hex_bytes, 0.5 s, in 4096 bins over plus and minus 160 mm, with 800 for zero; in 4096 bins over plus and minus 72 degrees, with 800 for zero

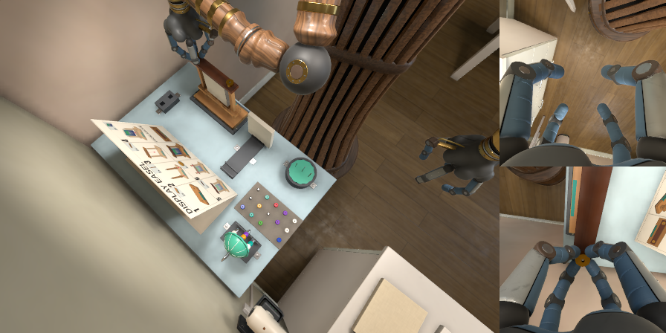R -198 683 630, 0 100 0, -98 0 -19, 19, tips 0 -19 178, 20 -1 178, 1 20 178, -20 0 178. L 577 727 213, 0 100 0, -42 0 91, 90, tips 0 55 179, 55 0 179, 0 -55 179, -54 0 179. Base. Camera 1740, -1 95 30, 100 1 0

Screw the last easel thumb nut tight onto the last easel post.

7FA8008028027F8EA1F9E80080080080280C80C8008008008008008008008008008008008008A3800800800800800800800800800800800800800800800
